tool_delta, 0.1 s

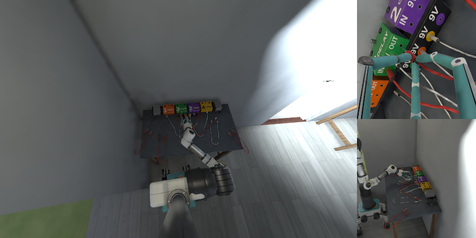R 77 1091 589, -3 55 83, 2 84 -55, 9, tips 0 -18 199, 8 2 197, -7 2 197. Base. Camera 1187, 0 88 47, 100 0 0

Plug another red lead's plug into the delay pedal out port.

R500501502500502501498i487499496m514497495 B500500500
